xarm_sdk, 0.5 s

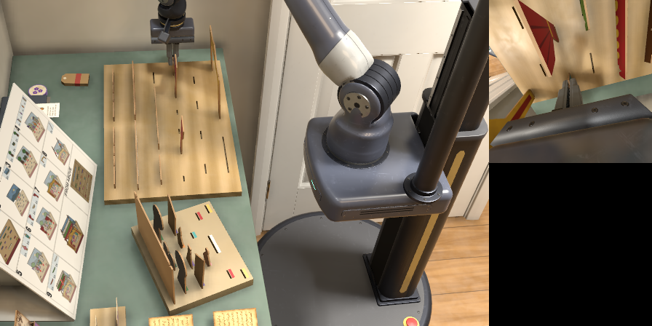R 473 -364 66, 0 0 -100, 100 -1 0, 2. Base. Camera 561 1105 1283, -14 -66 -74, -99 14 6
arm.set_servo_cartesian([473.2, -363.5, 65.7, -180.0, -0.1, 89.5])
arm.set_gripper_position(18)
base.move(0.0, 0.0, 0.0)

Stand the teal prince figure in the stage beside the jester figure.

arm.set_servo_cartesian([509.0, -320.5, 122.8, -180.0, 0.0, 98.9])
arm.set_gripper_position(0)
base.move(-0.2, 0.2, 0.0)
